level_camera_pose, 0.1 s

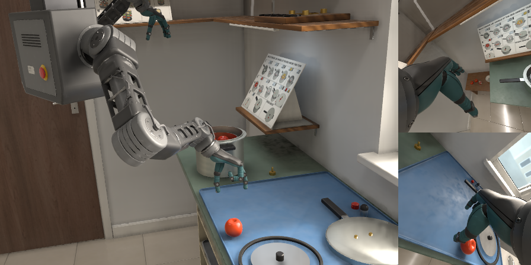R 75 572 1178, 4 98 -19, 99 -1 13, 52, tips 15 1 124, 15 92 125, 7 44 74, -10 40 66. L -194 125 1858, 0 100 0, -74 0 -67, 96, tips 15 12 123, 21 -106 124, 4 -106 125, -13 -107 122. Base. Camera 687, -2 31 95, 100 6 0
R519643544504598481599499513052t500500500i500500500m500500500r500500500 L452531715500600500426500433096t500500500i500500500m500500500r500500500 B500500500

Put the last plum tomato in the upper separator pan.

R517647533500598480600500497051m500500499r500500499
